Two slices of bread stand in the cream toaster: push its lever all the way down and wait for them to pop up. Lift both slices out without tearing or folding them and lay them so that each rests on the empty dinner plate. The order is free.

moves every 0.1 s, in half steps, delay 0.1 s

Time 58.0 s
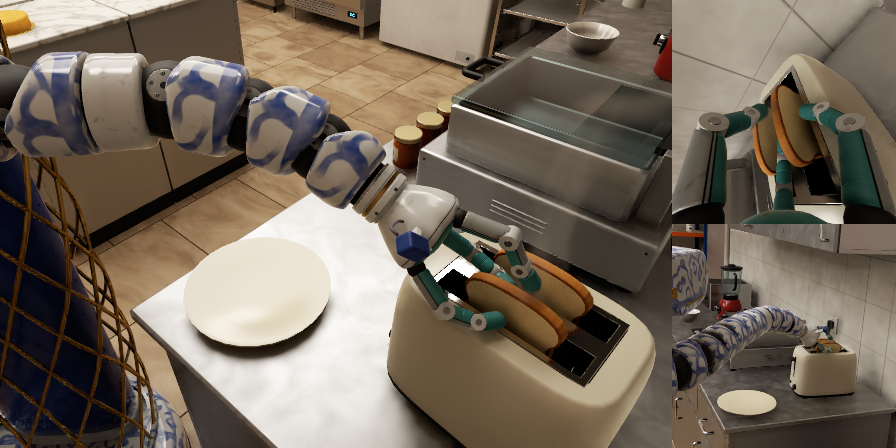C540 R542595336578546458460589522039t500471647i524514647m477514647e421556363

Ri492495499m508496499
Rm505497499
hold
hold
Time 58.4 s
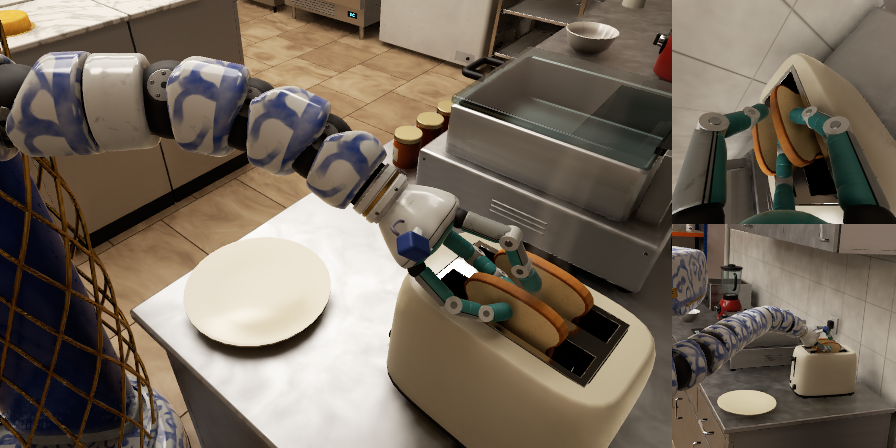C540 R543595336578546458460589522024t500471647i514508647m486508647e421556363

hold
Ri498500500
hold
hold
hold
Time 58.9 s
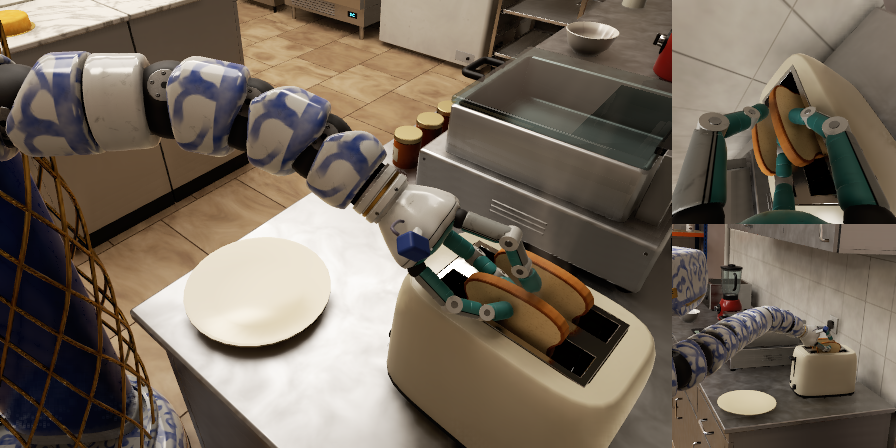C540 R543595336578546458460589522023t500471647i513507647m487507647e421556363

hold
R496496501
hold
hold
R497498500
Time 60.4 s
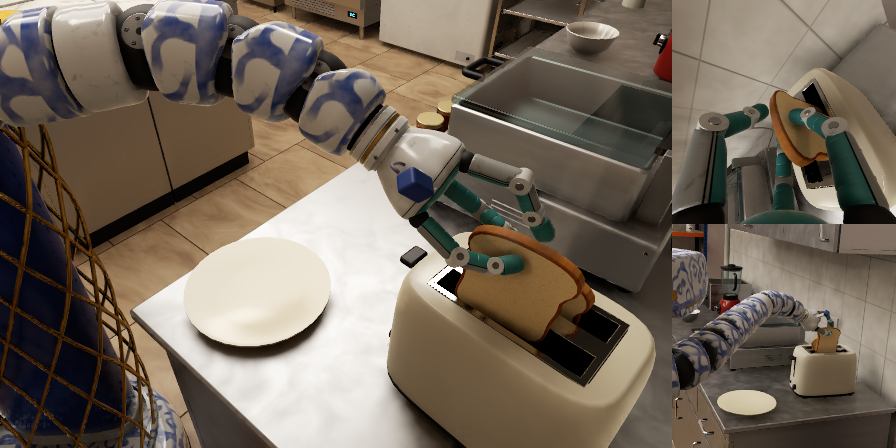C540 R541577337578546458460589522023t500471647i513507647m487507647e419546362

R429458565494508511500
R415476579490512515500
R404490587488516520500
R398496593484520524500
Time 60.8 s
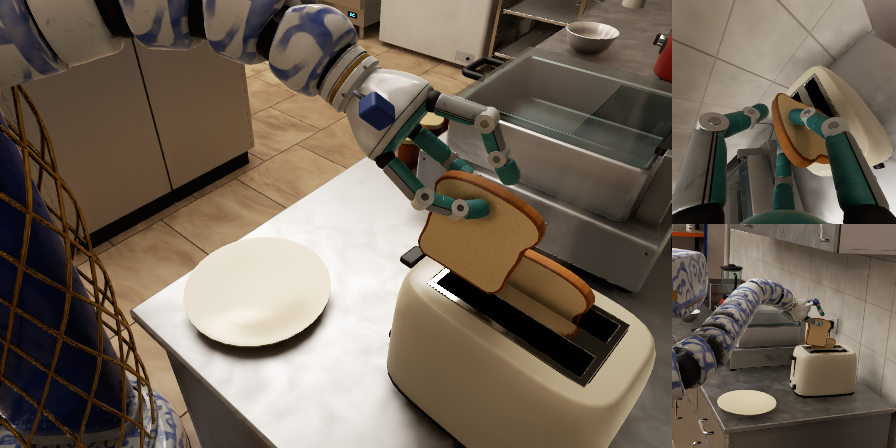C540 R532569346575548454456588520023t500471647i513507647m487507647e413540366

R396506591483522525500
R397516586480524528500
R401534576480524528500
R405550566481522529500
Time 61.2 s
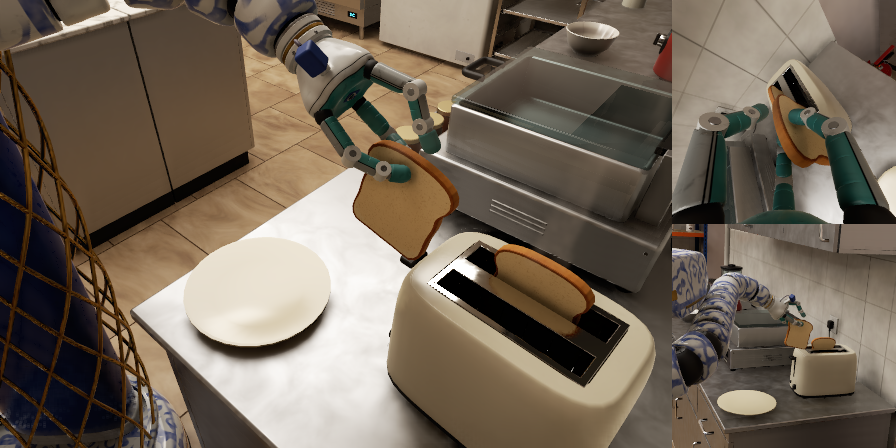C540 R516570360564552443448583517023t500471647i513507647m487507647e407536380

R414570552481520529500
R419588537481520529500
R426602527481518527500
R429612521481516527500
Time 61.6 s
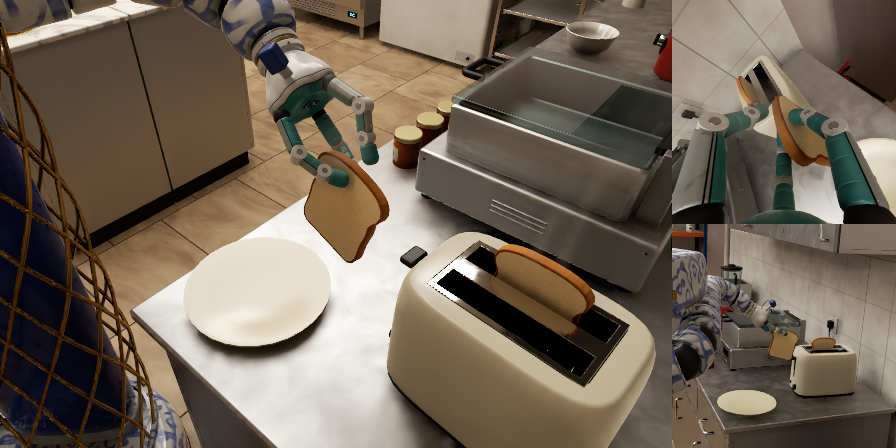C540 R502580369549554432437576515023t500471647i513508647m487507647e405537394

R432616516481514527500
R435616513483512525500
R435616513483512525500
R433620514483512525500
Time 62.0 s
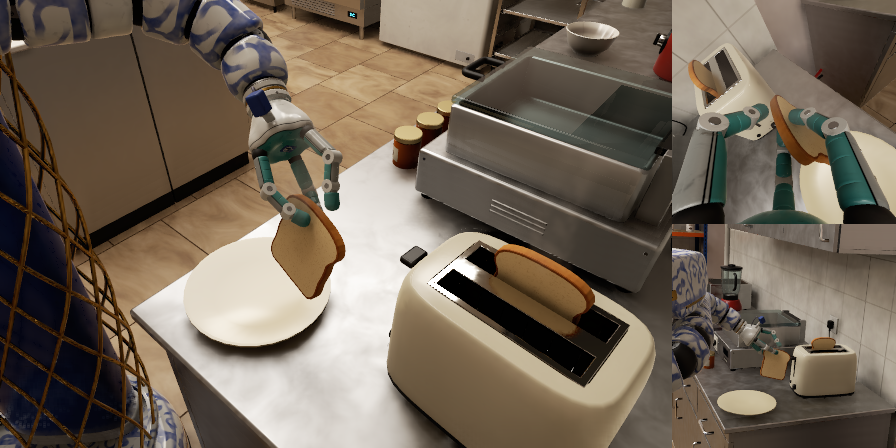C540 R491598371536553423428569513023t500471647i513508647m487507647e405545403

R447594512487510521500
R467554506
hold
hold
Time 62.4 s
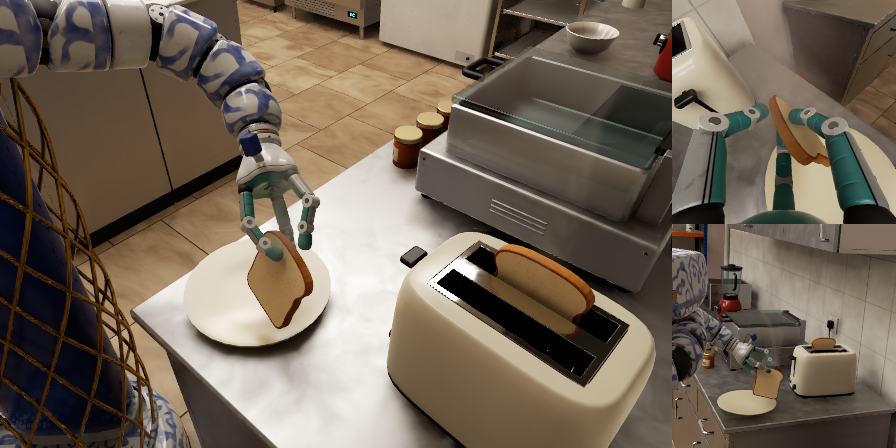C540 R483613373527550418422561512023t500471647i513508647m487507647e406554410

R497502500500500500500
hold
hold
hold
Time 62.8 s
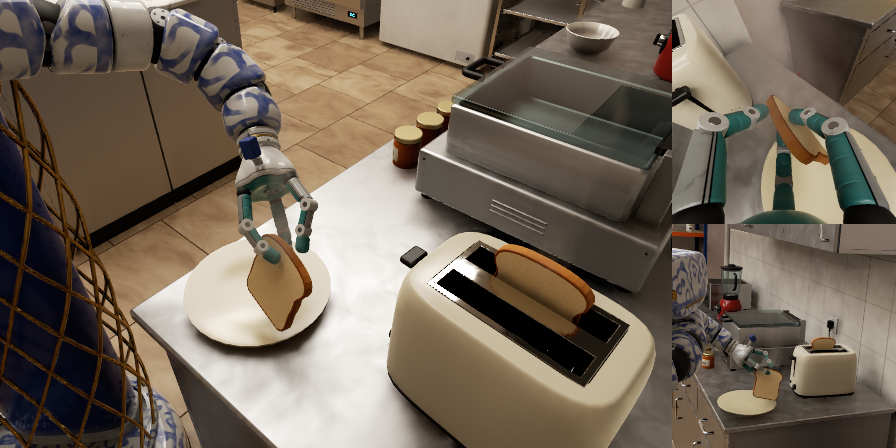C540 R482615373525550417421560512023t500471647i513508647m487507647e406555410

R501520504498494507500e500526497
R505540509497488514500e503546500
R512552516495480521500e503544503
R518552522495476524500e507530513
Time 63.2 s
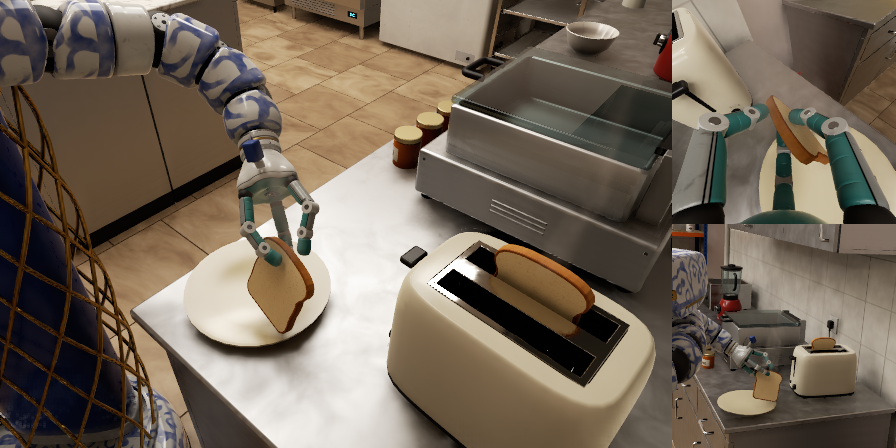C540 R482617374526550417419558510023t500471647i513508647m487507647e406558410

R524546524495472527500e510516516
R525542529495470530500
R525540526495468532500
R522542526495468532500
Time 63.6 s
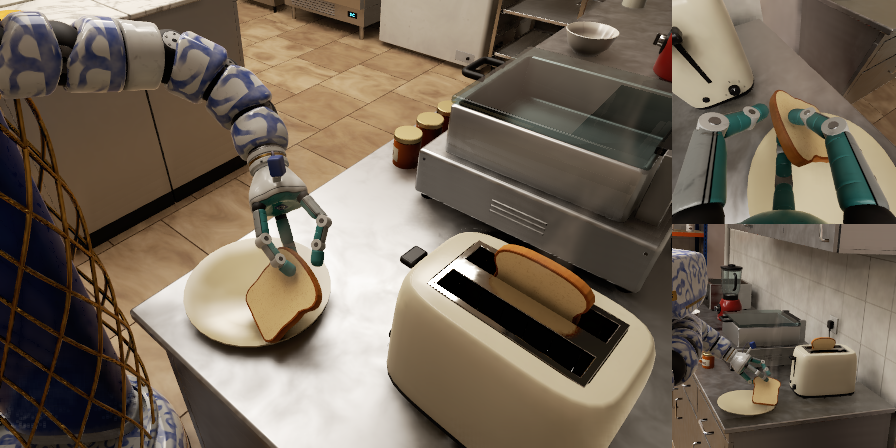C540 R486625377530552420411545496022t500471647i512507647m487507647e408562413

R519544526495468532500
R514544520494470531500
R512542519494470531500
R511538514492472530500
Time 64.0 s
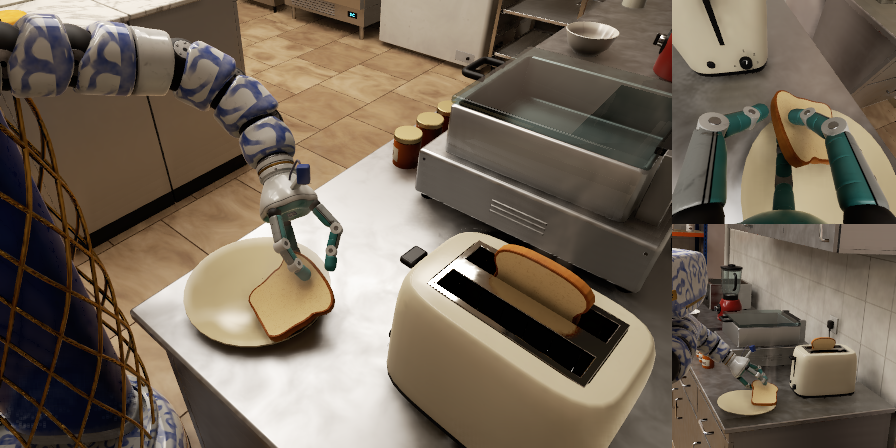C540 R490632381533555423406528480022t500471647i512507647m487507647e410565416

R507526510494480520500
R501514504497488511500
hold
hold
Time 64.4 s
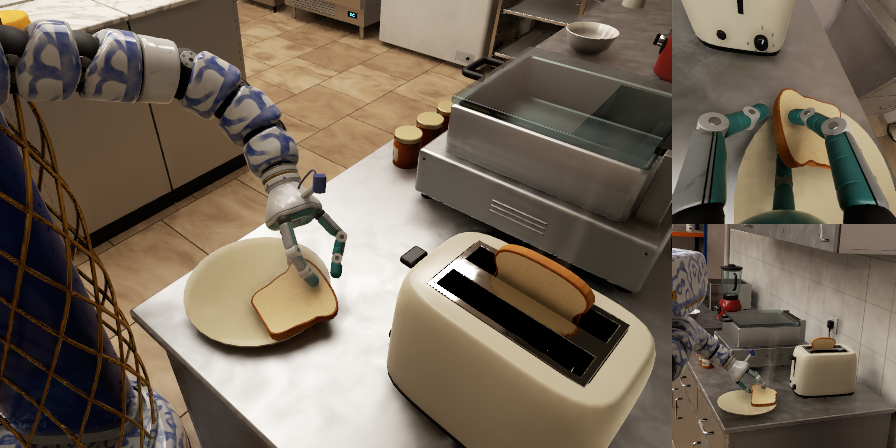C540 R491638383535557426407515468023t500471647i512507647m487507647e411567417

hold
Rt500510500i509505499
Rt500518498
Rt500518498i510505500
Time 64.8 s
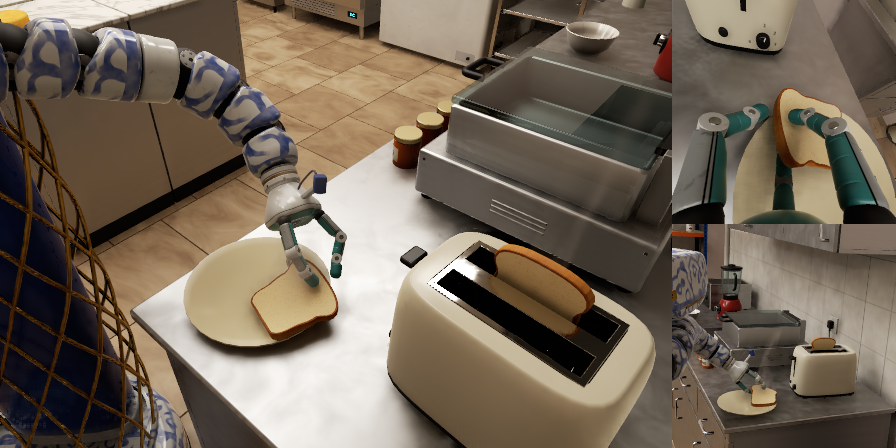C540 R491638383535557426407514467022t500473647i513508647m487507647e411566417

Rt500520495
Rt500518493
Ri501501500
hold
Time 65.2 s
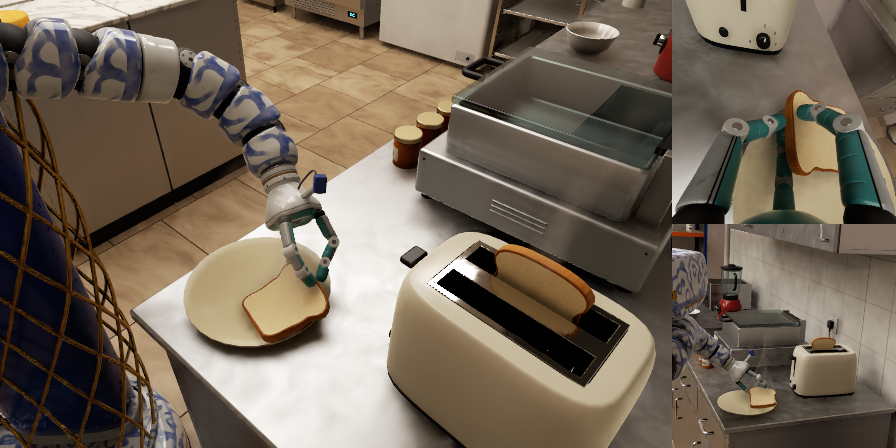C540 R491638384535557426407514467015t500494643i522513647m487507647e411566417

Rt500502499
hold
hold
hold
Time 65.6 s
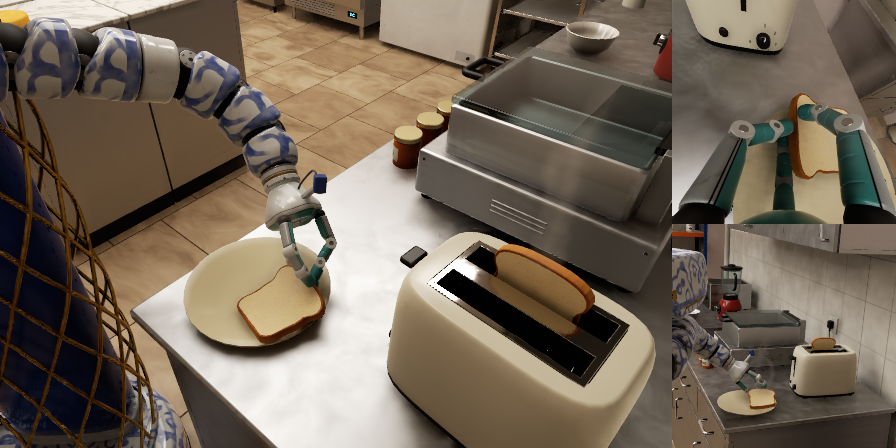C540 R491638384535557426407514467014t500504639i523513647m487507647e411566417

hold
R500500497
hold
hold
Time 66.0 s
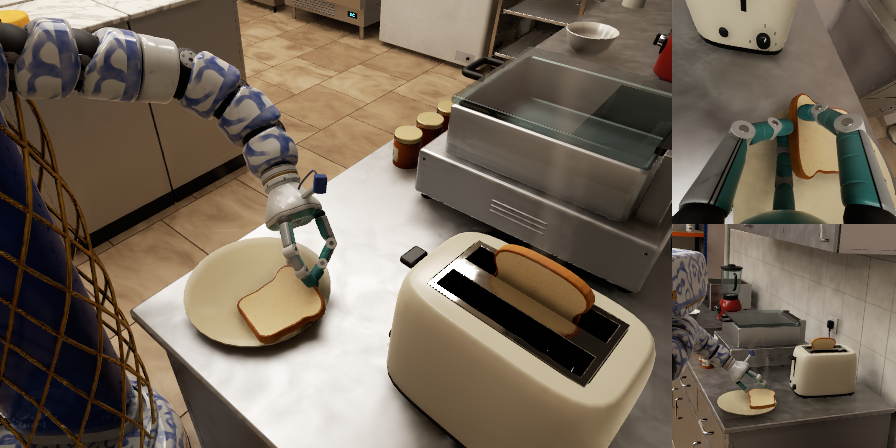C540 R492638383535557426407514467014t500503639i523513647m487507647e411566417

hold
R507488510t500484506i494496500m496502500
R515476522t500473506i502501500m488507500
R518460527t500474506
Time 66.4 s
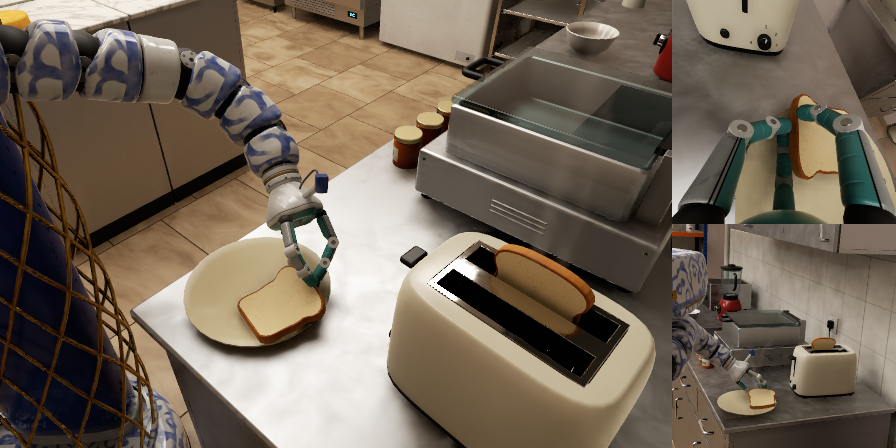C540 R492637384535558426407514467013t500496642i521512647m486508647e411567417

R518448522t500482502
R518434519501500496500t500492501
R517430512503502492500t500495501
R517426503507502485500
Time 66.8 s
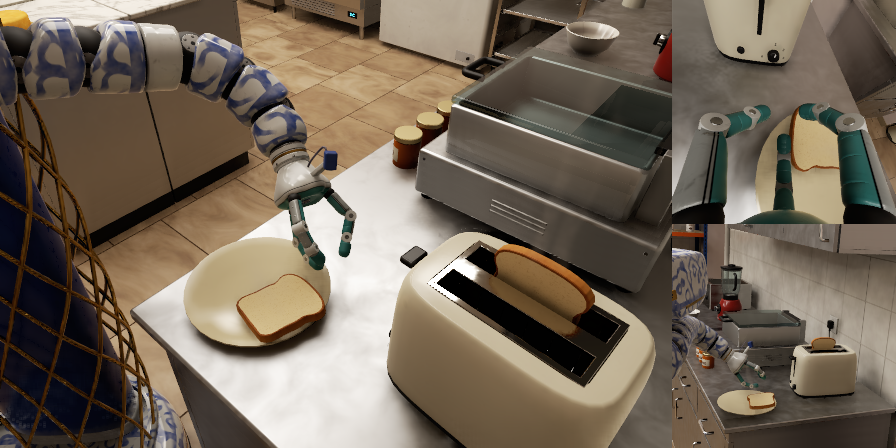C540 R495631388535558426407515467039t500474646i524514647m476514647e411567420

R518424496513504479500
R521426491517504472500
R523430486522506468500e494430459
R526428484523506464500e488434453
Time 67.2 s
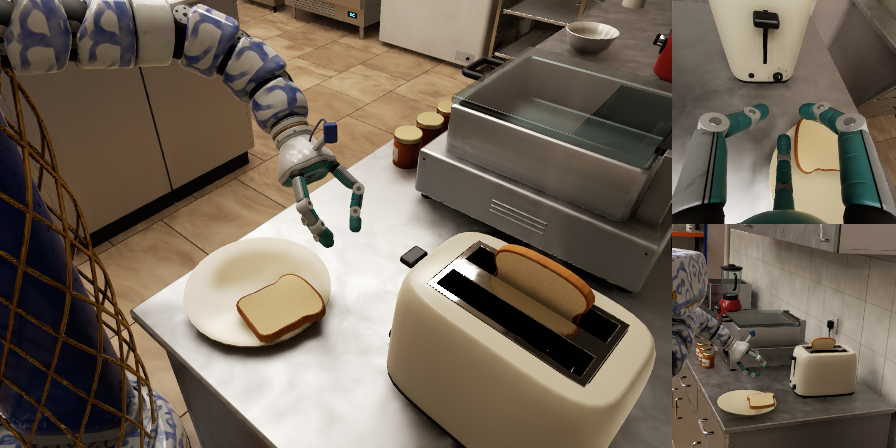C540 R499619388540558429408526469041t500472647i525514647m475514647e411556417

R526434481525506462500e485448447
R527436482526506461500
R527436479526506461500e483476439
R527440482526506461500e481506432
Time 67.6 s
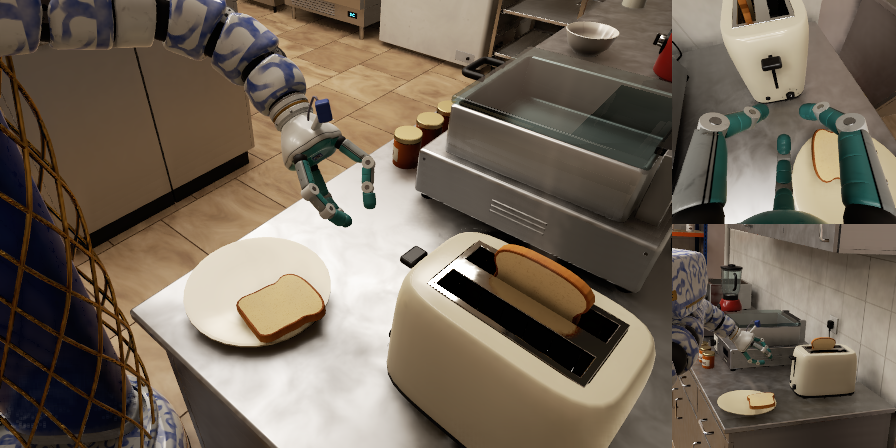C540 R504608386550557435415548477041t500472647i525514647m475514647e409547410

R527442485526506461500e479540423
R527438485528506460500e480556427
R527436479528506460500
R532438472526504458500
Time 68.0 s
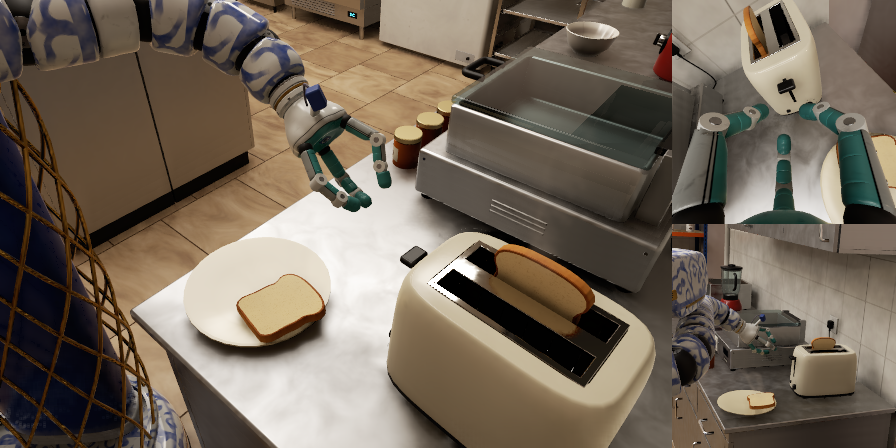C540 R509599384560554441427567488041t500472647i525514647m475514647e406550399

R539444468526500458500
R549454458525494459500
R557464453525488462500
R568476440523482464500
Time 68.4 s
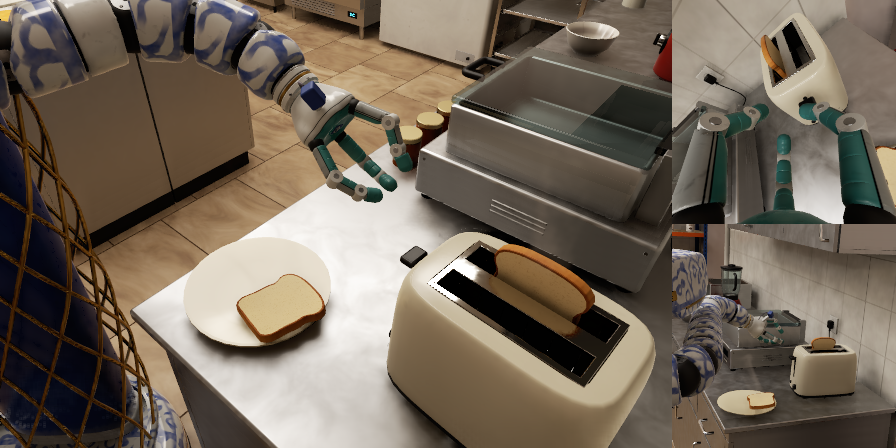C540 R515590379570548448443582500041t500472647i525514647m475514647e404555390

R575488431523478464500
R582494424522472465500
R583496422522470465500
R562498440516476473500
